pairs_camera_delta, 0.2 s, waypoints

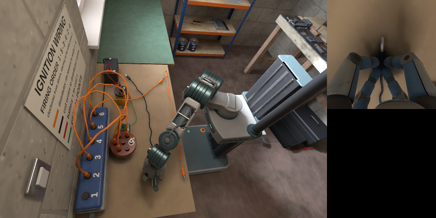R -56 319 838, -15 54 83, -74 -62 27, 13, tips 0 -19 156, 20 0 156, 0 13 159, -14 0 158. Base. Camera 1715, 14 -54 -83

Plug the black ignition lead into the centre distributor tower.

position x=+2 y=-11 z=-16 rotation rx=+2.4 ry=-5.3 rz=-0.4 grip=-12 thumb thumb_x=+0 thumb_y=+2 thumb_z=-1 index index_x=-4 index_y=+0 index_z=-1 middle middle_x=+0 middle_y=-11 middle_z=-5 ring ring_x=+10 ring_y=+0 ring_z=-5
